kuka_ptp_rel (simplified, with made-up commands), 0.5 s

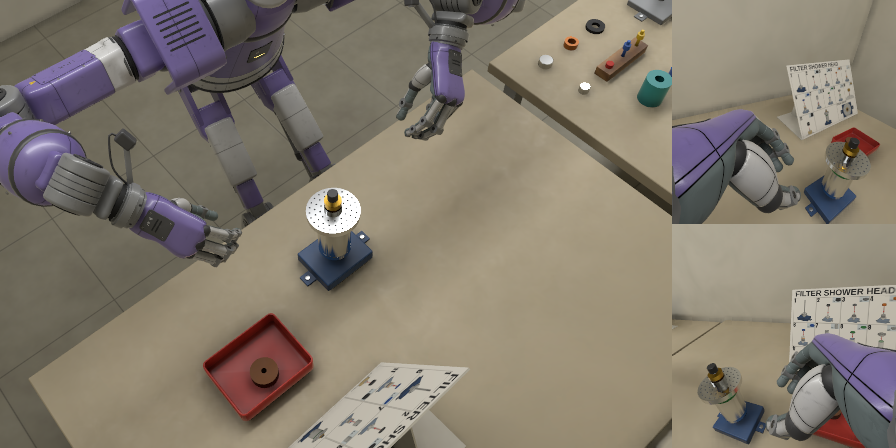R joints -8 90 61 105 125 -65 18, 463 -304 245, -11 63 -77, 99 17 0, 36, tips 15 21 125, 21 72 126, 4 72 125, -13 73 122. L joints 106 52 -44 127 81 -74 73, 464 55 245, -10 -60 -79, -98 19 -1, 26, tips 15 -26 125, 24 -67 125, 6 -68 126, -10 -40 66. Torso joints 313. Base. Camera 1044 -469 1142, -45 29 -84, 57 82 -2

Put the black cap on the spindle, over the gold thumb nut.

R: PTP_REL {A1 0.02, A2 0.00, A3 0.03, A4 0.08, A5 -0.05, A6 0.01, A7 0.09}
R: GRIP(35.6)
L: PTP_REL {A1 -1.84, A2 2.25, A3 1.36, A4 0.71, A5 1.09, A6 1.89, A7 -0.07}
